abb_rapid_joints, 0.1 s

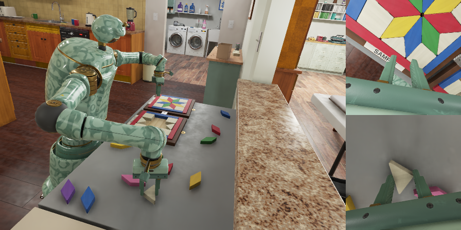R joints 106 94 -97 96 -120 95 62, 433 -573 27, 0 -1 -100, -100 -4 0, 38. L joints 98 59 -75 128 128 -119 -61, 457 238 85, -1 -1 -100, 19 -98 1, 29. Torso joints 136. Base. Camera 435 -1143 592, 9 90 -43, 99 -6 8
T_ROB_R: MoveAbsJ [105.9,93.7,-96.5,96.3,-120.2,95.4,61.7], vmax, fine, tool0;
T_ROB_R: g_MoveTo 38.3;
T_ROB_L: MoveAbsJ [97.5,58.7,-75.4,127.7,128.5,-119.2,-60.8], vmax, fine, tool0;
T_ROB_L: g_MoveTo 29.2;
Set_torso [136.4];
Set_base [0.0,0.0,0.0];

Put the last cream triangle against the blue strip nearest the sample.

T_ROB_R: MoveAbsJ [105.8,93.7,-96.5,96.2,-120.1,95.5,61.6], vmax, fine, tool0;
T_ROB_R: g_MoveTo 28.3;
Set_base [0.0,0.1,0.0];
